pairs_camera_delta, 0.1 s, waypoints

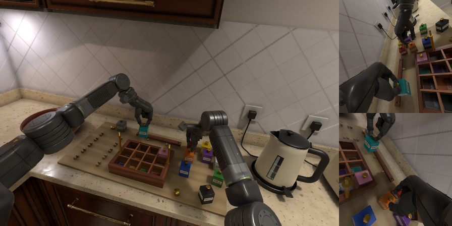R 92 145 760, -8 87 49, -24 -49 84, 14, tips 15 26 125, 16 68 126, 6 43 73, -10 40 66, -21 39 60. L -118 51 812, -8 87 48, -97 4 -25, 2, tips 15 -34 124, 16 -58 125, 7 -45 62, -10 -42 56, -22 -42 51. Base. Camera 588, 8 -87 -49

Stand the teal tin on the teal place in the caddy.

R: position x=+0 y=+0 z=+0 rotation rx=+0.2 ry=+0.2 rz=-0.2 grip=+1 thumb thumb_x=+0 thumb_y=-1 thumb_z=+0 index index_x=+0 index_y=+1 index_z=+0 middle middle_x=+0 middle_y=+0 middle_z=+0 ring ring_x=+0 ring_y=+0 ring_z=+0 little little_x=+1 little_y=+0 little_z=+0 | L: position x=+11 y=+5 z=-19 rotation rx=-0.1 ry=+0.0 rz=+0.0 grip=-2 thumb thumb_x=+2 thumb_y=-14 thumb_z=-4 index index_x=+2 index_y=+14 index_z=-5 middle middle_x=+0 middle_y=+0 middle_z=+0 ring ring_x=+1 ring_y=+1 ring_z=+1 little little_x=+1 little_y=+1 little_z=+1 | base forward=-1 left=+0 turn_left=+0.0
